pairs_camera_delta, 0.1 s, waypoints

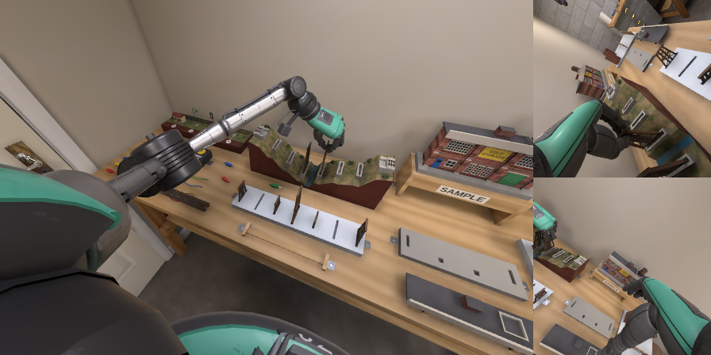R 436 6 219, 1 68 73, 41 -67 62, 96, tips 15 -12 123, 21 106 124, 4 106 125, -13 107 122, -28 104 102. L 190 -95 627, 22 41 89, -89 -29 35, 0, tips 15 -39 124, 23 -54 125, 7 -53 125, -10 -43 56, -22 -42 51. Base. Head 24 46. Camera 1436, -1 -68 -73

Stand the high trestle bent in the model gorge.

R: position x=+0 y=+0 z=+0 | L: position x=+0 y=+1 z=+0 rotation rx=+0.3 ry=-0.1 rz=-0.1 thumb thumb_x=+2 thumb_y=-13 thumb_z=-5 index index_x=-2 index_y=+8 index_z=-3 middle middle_x=-1 middle_y=+6 middle_z=-3 ring ring_x=+0 ring_y=+0 ring_z=+0 little little_x=+0 little_y=+0 little_z=+0 | base forward=+0 left=+0 turn_left=+0.0 | head pan=-0.5 tilt=+0.0
